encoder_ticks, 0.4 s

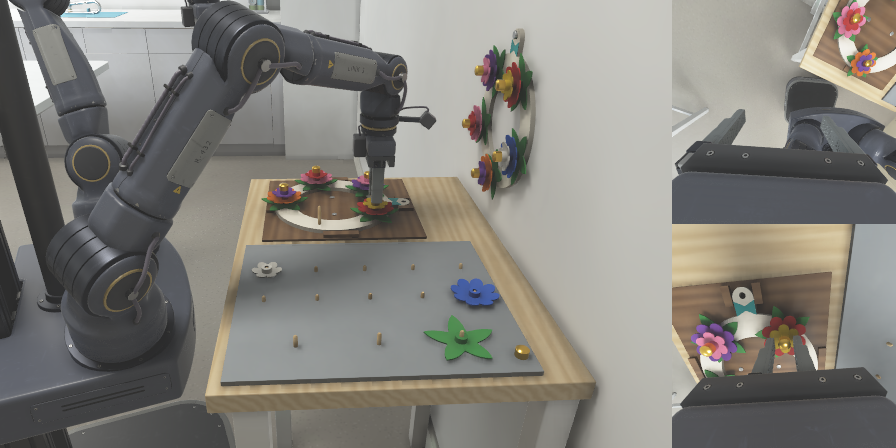R joints -27 43 -6 69 -15 76 45, 538 -51 59, 0 0 -100, -31 -95 0, 26. L joints -17 -11 -2 91 -20 104 10, 299 278 251, 0 0 -100, 0 -100 0, 110. Torso joints 401. Base. Camera 127 -875 473, 33 82 -47, 93 -37 1
1743,2538,1979,2838,1877,2911,2561,26,1858,1927,2026,3079,1816,3236,2166,110,401,0,0,2048

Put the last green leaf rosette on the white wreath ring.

1759,2499,1975,2848,1875,2933,2533,23,1858,1927,2026,3079,1816,3237,2166,110,401,0,0,2048
